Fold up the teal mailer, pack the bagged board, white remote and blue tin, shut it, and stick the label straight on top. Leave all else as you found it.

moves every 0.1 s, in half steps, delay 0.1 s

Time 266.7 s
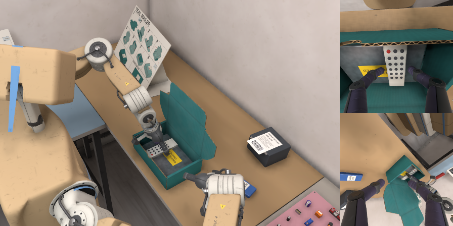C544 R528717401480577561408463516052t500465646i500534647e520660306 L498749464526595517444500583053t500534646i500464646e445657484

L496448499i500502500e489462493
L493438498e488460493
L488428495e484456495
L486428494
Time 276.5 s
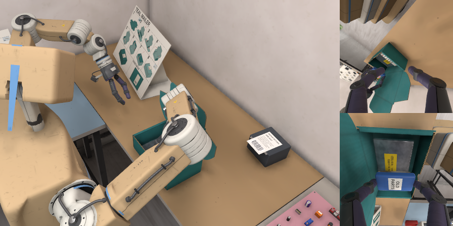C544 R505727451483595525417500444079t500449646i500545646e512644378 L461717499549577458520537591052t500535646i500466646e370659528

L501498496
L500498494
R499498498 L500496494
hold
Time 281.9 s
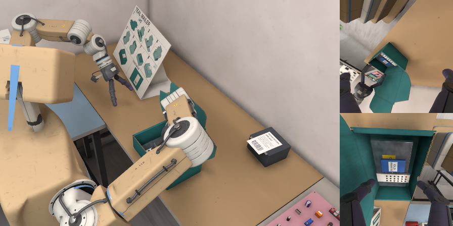C544 R504730450483595525417500445094t500444646i500555647e514646377 L461717498549576458520537591126t500601627i500398629e370660528

R445474492508524552500t500512500i500488500 L548540479499540477500t500499501i500502502
R448460487511532570500i500488500 L567566471501554462500t500492505i500511507
R465448481513538578500t500503500i500495500 L570586470502560451500t500498502i500504503
R488436474512542580500t500503500i500495500 L562604469505560442500t500494504i500511506
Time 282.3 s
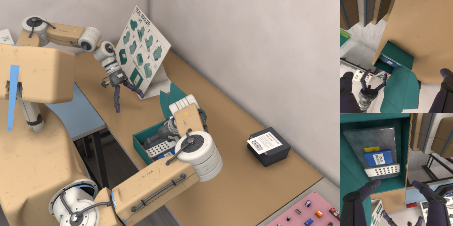C544 R495725449460585534413476457069t500457646i500543647e521652369 L470725495548569446547532582126t500596630i500404633e380663529

R511430467507542577500t500500501i500499500 L548602471509554441500t500503499i500496497
R537430457504544576500t500503500i500487499 L527576477509538453500e556556491
R559432446499546573500t500503500i500498500 L512542484504518474500t500503498
R572438434495544573500t500508499i500491499 L503514491503506489500
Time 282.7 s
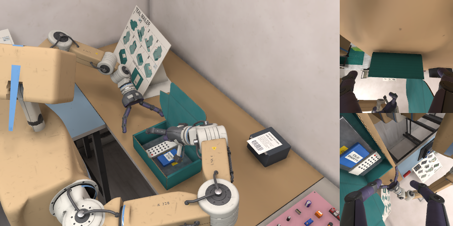C544 R496711444436553555428433480062t500459646i500537647e530669346 L481745489546554430582505557126t500595632i500407635e395677528

R576440427492540576500t500502500i500504500
R559440434484530576500
R542440445478522578500t500498500e488534447 L498498499500498500500
R551452468471520578500
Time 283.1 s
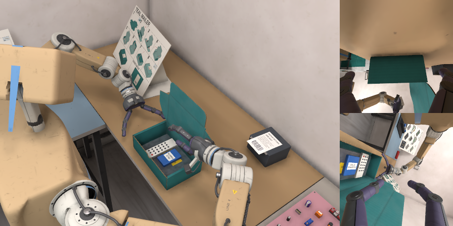C544 R510698431434523572468405502055t500463646i500535646e529680326 L481747488546553429584500555126t500596631i500404633e397679528

R575474485470520574500
R600500492470526566500
R610522491472528552500
R610532490475528543500
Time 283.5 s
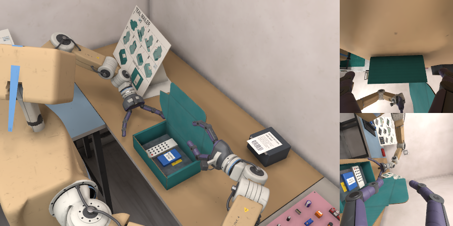C544 R526692427439506579522405524058t500462646i500537646e528686323 L481747488547553429583500555126t500596631i500404633e396679528

R595534490478524532500
R558522493487516519500
R522506497494508506500
hold
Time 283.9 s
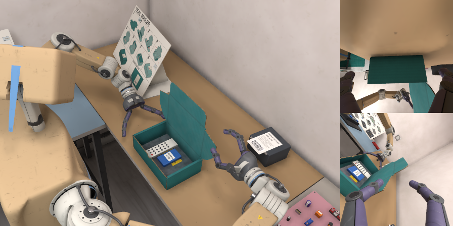C544 R546698425451505587548418531058t500462646i500537646e529687326 L481747488547553429583500555126t500596631i500404633e396679528

hold
hold
hold
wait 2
R494496502 L498498501
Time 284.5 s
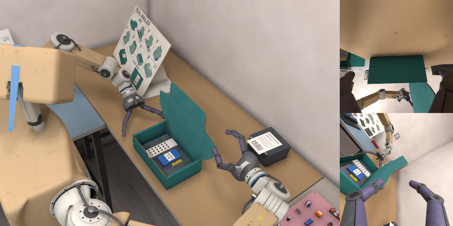C544 R546698425452506588548418532058t500462646i500537646e529686326 L481747488547553429583500555126t500596631i500404633e396679528

hold
hold
hold
L507500488
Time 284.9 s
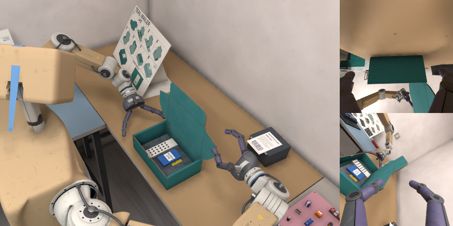C544 R546698426452506588548418532058t500462646i500537646e529687326 L481747488547553429583500555126t500596631i500404633e396679528

L514502477
L524506463
L528506456
L525506459
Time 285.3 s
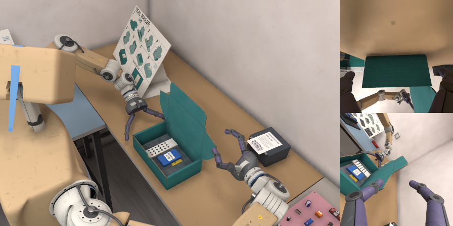C544 R546698426452506588548418532058t500462646i500537646e529687326 L486748481547553429583500555126t500596631i500404633e401681526

L520504469t500494505i500506503
L509502483500498500500t500488510i500512508
Lt500487509i500512508
Lt500497501i500504502
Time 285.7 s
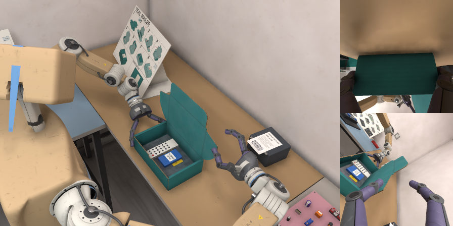C544 R546698426452506588548418532058t500462646i500537646e529687326 L489749477547553429583500556126t500589638i500410636e404682525

Lt500499499i500504501
R496498501 Lt500494503i500511505
R492498509 L496496501t500492505i500511506
R481496527 L497494503t500492505i500512506
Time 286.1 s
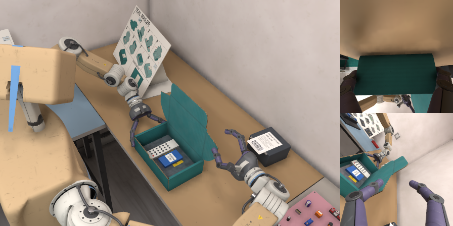C544 R546698426452506588548418532058t500462646i500537646e529687326 L489749477547553430583500556126t500586638i500413638e404682526

R470496547 L496494501t500492504i500512506
R459498563 L496494501t500491505i500514507
R453496573 L495494504t500490505i500515507
R453496573502500499500 Li500517508
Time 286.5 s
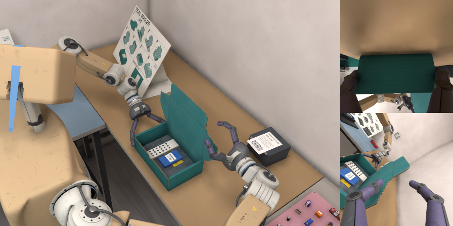C544 R540698436452506588548418532058t500462646i500537646e529689330 L489749478547553430583500556126t500586639i500413638e403682526

R459496563502498499500t500505500i500495500 L494494502t500489505i500518508
R468498547505498494500t500507499i500490499 L496494501t500488505i500519508
R477498534510498486500t500504500i500496500 Lt500487506i500521509
R482498522521496473500t500509499i500487498 L498496501
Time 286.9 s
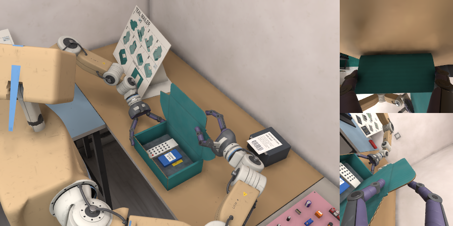C544 R532698449451505587545416530047t500468645i500531646e529692339 L488749478547553430583500556126t500585639i500414638e403681526

R485498513531494459500t500499501i500501501 Lt500486506i500524509
R480498498539498448500t500503500i500496500e500500492 Lt500485507i500525510
R473500485541504442500t500500501i500501501e498506467 L498494499t500484507i500527510
R468500478542506439500i500501500
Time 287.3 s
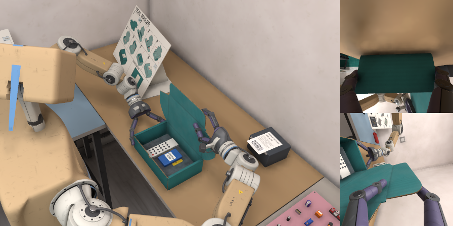C544 R528698450450500587510401506041t500471646i500528646e529692338 L488748479547553430583500556126t500585639i500415639e403681526

R470504478541506437500t500501500 Lt500481508i500529510
R473510481543504437500i500501501
R477512486542504439500 L498500499t500506499i500489498
R483516491536502447500i500499500 Lt500510497i500481495
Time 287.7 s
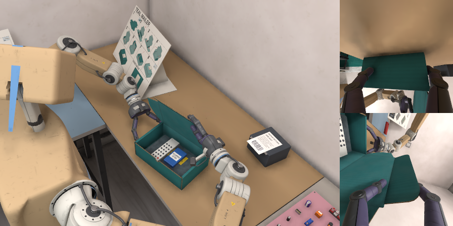C544 R523700447452496588467408477045t500470646i500531647e528695331 L488748479547553430583500556119t500572646i500436648e402681526

R490512495526500461500t500506499i500492498 Lt500510496
R495508497513500479500t500507498i500488497 Lt500503499i500494498
Ri500490498 Lt500499500i500499500
Rt500502500 Lt500498501
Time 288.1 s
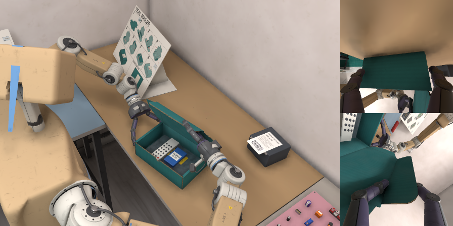C544 R521702446451494587452419467036t500476645i500529646e528696331 L488748479547553430583500556126t500581643i500420644e403681526

R498498499500500500500i500494499
hold
Rt500501500i500493499
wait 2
R500516500509498487500
R502532501513498475500i500495499
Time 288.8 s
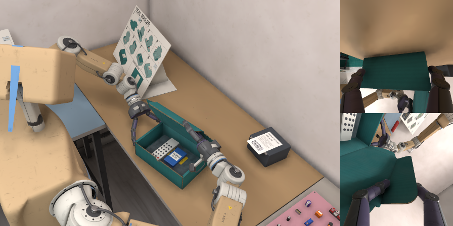C544 R521702446451493587449422465032t500479645i500527646e528696332 L488748479547553430583500556126t500579643i500421644e403681526

R505538503t500496501i500497500 L499498498
R508538506498500501500t500494502i500497500 L499498498
R508538506491502513500i500495499
R508538506489504518500t500500501i500495498
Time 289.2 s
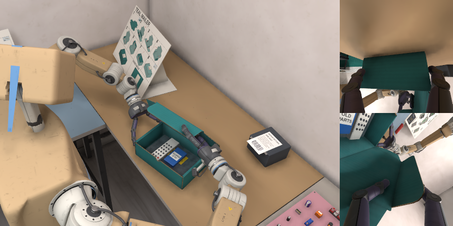C544 R523709447450493586445425462044t500475646i500535648e527698334 L488748478547553430583500556126t500579643i500421644e403681526

R508538506484508530500t500507498i500485497
R508536506481510539500t500515495i500473493
R505526503482508531500t500521491i500460486
R504514499490504516500t500517492i500460485
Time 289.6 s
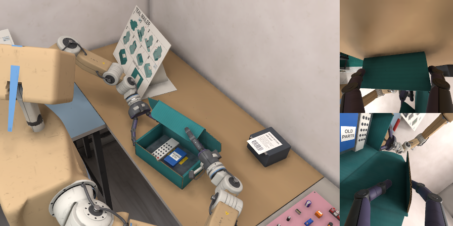C544 R524715448456492589461412473029t500485643i500531647e525703335 L488748479547553430583500556126t500579643i500421644e403681526

Rt500484505i500502502
Rt500476508i500517507
R499498498500500500500t500475506i500524507
R499492496503500495500t500490501i500517502
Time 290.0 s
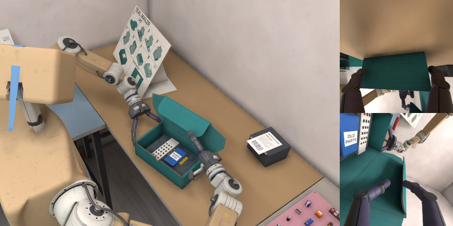C544 R525717448457493590464410476034t500475646i500525647e525704334 L488748478547553430583500556126t500579643i500421644e403681526

R498484488505498488500t500497500i500510501
R500478479507494483500t500499500i500506500
R508474470504494486500i500501499
R516470464501494491500i500497499
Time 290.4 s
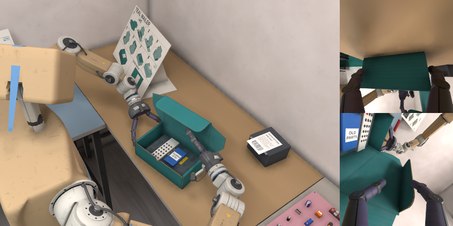C544 R525714445454494589457414471055t500468646i500540648e526702333 L488748479547553430583500556126t500579643i500421644e403681526

R525470453i500493499
R529470445499496498500t500491500i500503499
R525480444496494493500t500479500i500516500
R516490449494492481500t500480500i500518500
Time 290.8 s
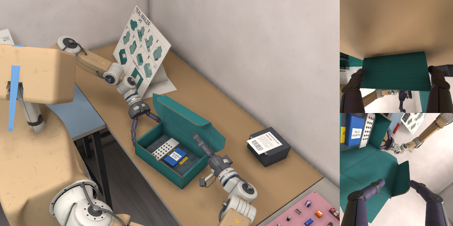C544 R532708434451497587454416471067t500458647i500542647e527695325 L488748478547553430583500556126t500579643i500421644e403681526

R502504451493488458500
R489516451491482436500
R480526448488478420500
R474536449485478410500
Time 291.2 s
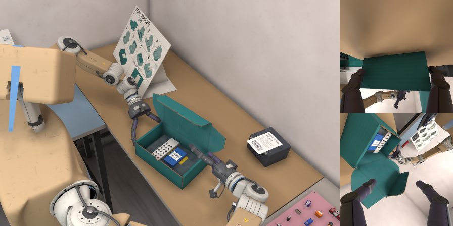C544 R531711425446518582431434469091t500446646i500554647e528686321 L488748478547553430583500556126t500579643i500421644e403681526

R473542452484476407500e493410483
R475544458485476410500e491422484
R484536469490480426500e492450488
R497526482498482446500
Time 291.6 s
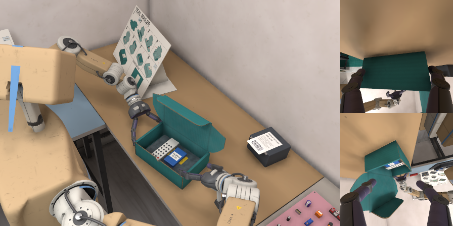C544 R527722415459557571410484461092t500446646i500554647e526668316 L488748478547553429583500556126t500579643i500421644e403681526

R522514504510482478500
R547506523522480504500
R559502534525482513500
R557500535522486512500
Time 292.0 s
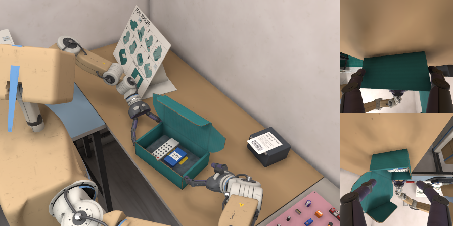C544 R533725417456555571414499448092t500446646i500554647e527668319 L488748478547553430583500556126t500579643i500421644e403681526

R534498523512494507500
R511496509
R501496502
hold
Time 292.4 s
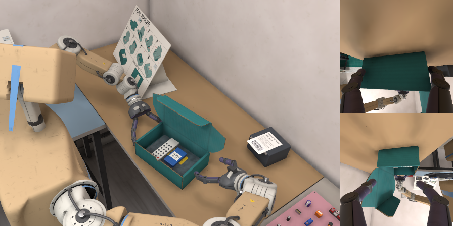C544 R540725421451547573417500444092t500446646i500554647e530672329 L488748478547553430583500556126t500579643i500421644e403681526

R500498500500500500500
hold
hold
Lt500505496i500495496
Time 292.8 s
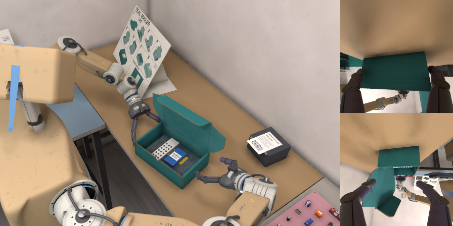C544 R540725421451547573417500444092t500446646i500554647e530672329 L488748479547553430583500556126t500579643i500421644e403681526

Lt500517488i500483489
Li500484489
Lt500510492
hold
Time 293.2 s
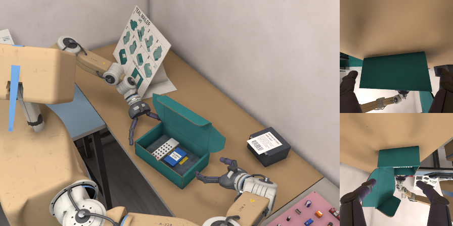C544 R540725421451547573417500444092t500446646i500554647e530672329 L488748478547553430583500556126t500595633i500407635e403681526

hold
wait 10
L496498499500498500500
L485498500500488500500
L475498501500478500500
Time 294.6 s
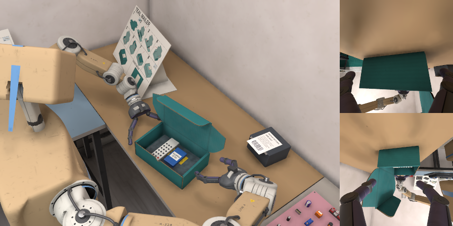C544 R540725421451547573417500444092t500446646i500554647e530672329 L488748478547553430583500556126t500596631i500405633e402681526

R496496499 L466500504502470499500
L466500504502468499500
L484498496499478498500
L506498486
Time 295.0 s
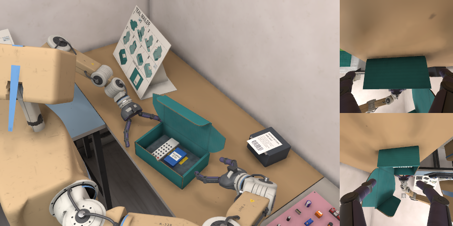C544 R540725421451547573417500444092t500446646i500554647e530672329 L483749480560554441570500571126t500596631i500405633e391682529

L526500475500498500500
L534500469t500494505i500506504
L529500470t500488509i500512508
L517500480t500488509i500512508
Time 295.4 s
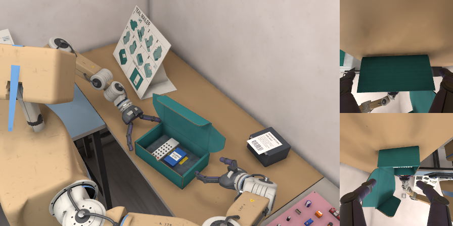C544 R540725422451547573417500444092t500446646i500554647e530672329 L487749475563553443567500574126t500595632i500406634e394684528

L507498489t500489508i500501501
L501496496t500498501i500508504
Lt500498500i500512505
L496496501t500495502i500519509
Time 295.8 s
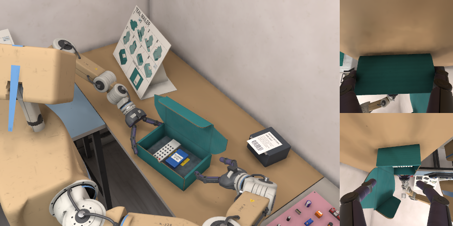C544 R540725421451547573417500444092t500446646i500554647e530672329 L489749473563553443567500574126t500586640i500410637e397685527

L495496504t500492504
L495494504t500491505
Lt500490505i500516507
L496494501t500489506i500517508
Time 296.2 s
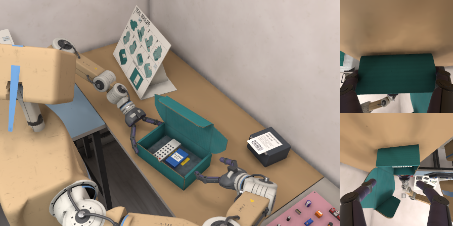C544 R540725421451547573417500444092t500446646i500554647e530672329 L489749473563553443567500574126t500587638i500415639e396684527

L494494502t500488506i500519508
Lt500487506i500520508
Li500522509
L496496501t500486506i500523509
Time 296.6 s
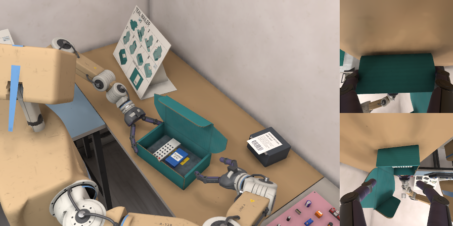C544 R540725421451547573417500444092t500446646i500554647e530672329 L488749474563553443567500574126t500586639i500415639e396684528

Lt500485506i500525509
Lt500484507i500526510
Lt500484507i500528510
Lt500483507i500529510
L497496503500504500500t500482508i500531511
L498496507500510500500
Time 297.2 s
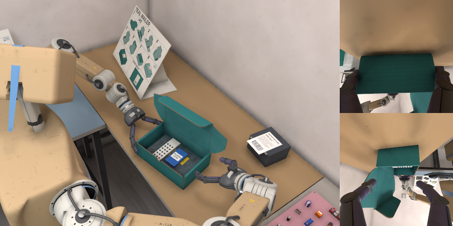C544 R540725421451547573417500444092t500446646i500554647e530672329 L488749474563553443567500574126t500585639i500415639e395684528

L497496511500514500500t500480508i500533510
L498496513500518500500t500478509i500534510
L500496513500520500500t500477509i500535510
L500496513502518499500t500478508i500537510
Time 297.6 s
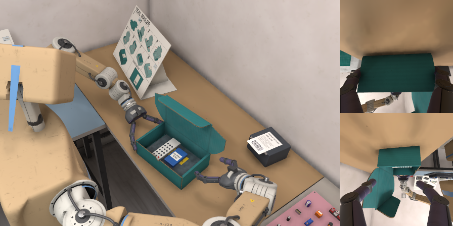C544 R540725421451547573417500444092t500446646i500554647e530672329 L488749476556553436575500566126t500583640i500416640e398683527

L499498511502516499500t500473508i500541507
L499498509500516500500t500514496i500477495
L497498505500512500500t500523493
Lt500521493
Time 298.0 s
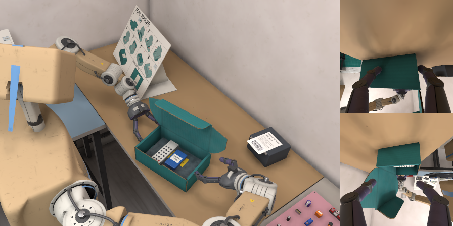C544 R540725421451547573417500444092t500446646i500554647e530672329 L488748478549553431582500557091t500560650i500453652e401682526

Lt500505498
hold
hold
Lt500499500
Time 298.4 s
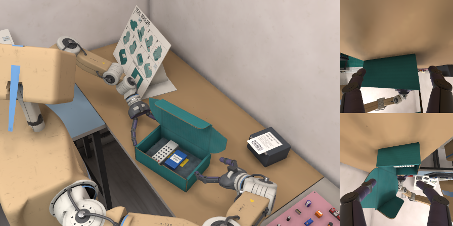C544 R540725421451547573417500444092t500446646i500554647e530672329 L488749478547553430583500556126t500580643i500422644e402682526

hold
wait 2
L497496497500498500500t500504497i500495497
L494496495500494500500t500516488i500482488
L491498492500490500500
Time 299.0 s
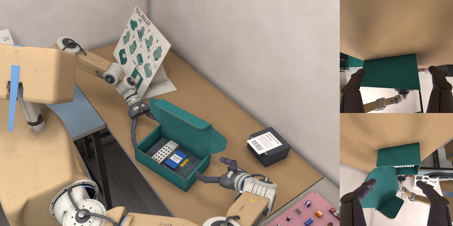C544 R540725421451547573417500444092t500446646i500554647e530672329 L488748478549553431582500557126t500585639i500416641e401682526

L488498487500486500500t500511492
L485498486500482500500
L485498484500480500500t500501499
L485498484498480499500
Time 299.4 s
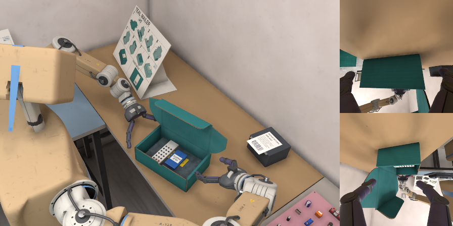C544 R540725421451547573417500444092t500446646i500554647e530672329 L486749476555553436576500565126t500596631i500404633e397683528

L485498484499480498500
L485500484500480500500
L488500487500484500500
L491498490500488500500
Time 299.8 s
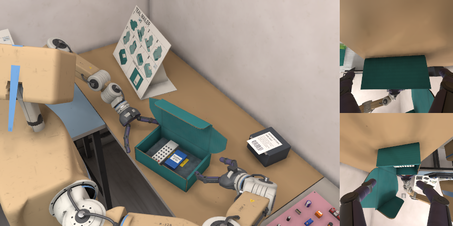C544 R540725421451547573417500444092t500446646i500554647e530672329 L483749473565553445565500576126t500596631i500404633e390685529

L496498493500492500500
L503498489
L512498484500498500500
L525498478
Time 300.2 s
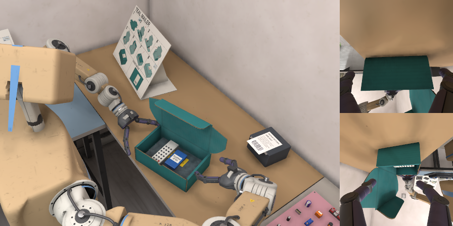C544 R540725421451547573417500444092t500446646i500554647e530672329 L484749471567553448562500579126t500596631i500404633e390686529

L532498474t500495504i500506504
L527498477t500499501i500503502
L518498484t500491505i500516508
Lt500497502i500505503
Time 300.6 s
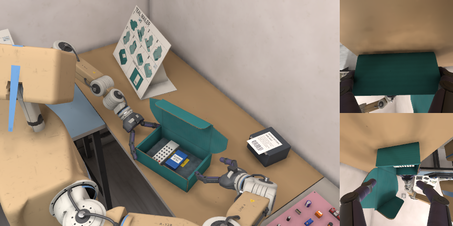C544 R540725421451547573417500444092t500446646i500554647e530672329 L489749467567553448561500579126t500594633i500407635e397687527

Lt500497502i500504502
L496496499t500497502
L494494502t500496503i500502501
L494494502i500504502
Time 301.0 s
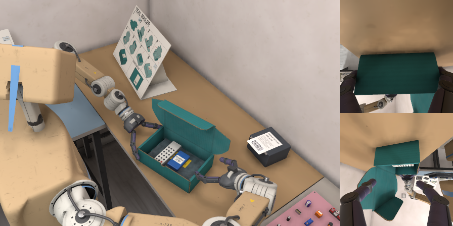C544 R540725421451547573417500444092t500446646i500554647e530672329 L490749466567553448561500579126t500589635i500413637e398687527

L494494502i500505503
Lt500498502i500507504
Lt500496503i500507504
Lt500494503i500509504
Lt500492504i500511505
Lt500492504i500512506
